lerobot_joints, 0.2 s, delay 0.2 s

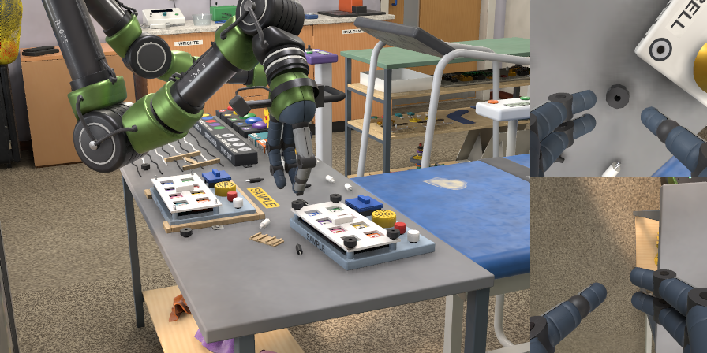R joints 41 10 121 -28 -100 -146, 378 -547 1074, 0 0 -100, -4 100 0, 20, tips 0 -19 145, 12 18 147, -12 18 147. L joints 5 30 53 -20 -50 -146, 693 300 855, -3 -1 -100, 87 50 -3, 38, tips 0 28 146, 12 -27 146, -12 -27 147. Torso joints 722. Base. Camera 48 -1457 1387, 29 91 -30, 95 -31 -3
{"right_j1.pos": 41.2, "right_j2.pos": 10.3, "right_j3.pos": 120.8, "right_j4.pos": -28.1, "right_j5.pos": -99.8, "right_j6.pos": -145.9, "right_grip.pos": 16, "right_thumb_x.pos": 0.0, "right_thumb_y.pos": -19.0, "right_thumb_z.pos": 145.0, "right_index_x.pos": 11.5, "right_index_y.pos": 18.1, "right_index_z.pos": 146.5, "right_middle_x.pos": -11.5, "right_middle_y.pos": 18.0, "right_middle_z.pos": 146.6, "left_j1.pos": 4.9, "left_j2.pos": 30.3, "left_j3.pos": 53.1, "left_j4.pos": -20.1, "left_j5.pos": -49.8, "left_j6.pos": -146.5, "left_grip.pos": 30, "left_thumb_x.pos": 0.0, "left_thumb_y.pos": 28.1, "left_thumb_z.pos": 145.7, "left_index_x.pos": 11.5, "left_index_y.pos": -27.1, "left_index_z.pos": 146.3, "left_middle_x.pos": -11.5, "left_middle_y.pos": -26.8, "left_middle_z.pos": 146.6, "t1.pos": 721.5, "forward.pos": 0.0, "left.pos": 0.0, "turn_left.pos": 0.0}

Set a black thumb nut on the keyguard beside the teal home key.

{"right_j1.pos": 41.2, "right_j2.pos": 10.4, "right_j3.pos": 120.8, "right_j4.pos": -28.1, "right_j5.pos": -99.8, "right_j6.pos": -145.9, "right_grip.pos": 16, "right_thumb_x.pos": 0.0, "right_thumb_y.pos": -18.8, "right_thumb_z.pos": 145.2, "right_index_x.pos": 11.5, "right_index_y.pos": 18.1, "right_index_z.pos": 146.4, "right_middle_x.pos": -11.5, "right_middle_y.pos": 17.7, "right_middle_z.pos": 146.7, "left_j1.pos": 4.9, "left_j2.pos": 31.2, "left_j3.pos": 49.0, "left_j4.pos": -21.2, "left_j5.pos": -46.7, "left_j6.pos": -144.9, "left_grip.pos": 30, "left_thumb_x.pos": 0.0, "left_thumb_y.pos": 28.3, "left_thumb_z.pos": 145.7, "left_index_x.pos": 11.5, "left_index_y.pos": -26.5, "left_index_z.pos": 146.2, "left_middle_x.pos": -11.5, "left_middle_y.pos": -26.3, "left_middle_z.pos": 146.4, "t1.pos": 721.5, "forward.pos": 0.0, "left.pos": -0.1, "turn_left.pos": 0.0}
